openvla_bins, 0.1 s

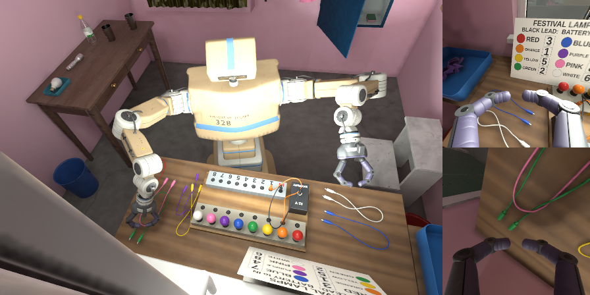R -310 315 1038, -20 83 53, 94 1 34, 17, tips 0 -17 130, 0 17 130. L 444 130 862, 8 99 -7, -99 9 6, 17, tips 0 17 130, 0 -16 131. Base. Camera 1048, -10 -60 -80

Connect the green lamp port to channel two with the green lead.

119 129 127 131 154 138 34 128 128 128 128 128 128 128 128 128 128 128 128 34 128 128 128 128 128 128 128 128 128
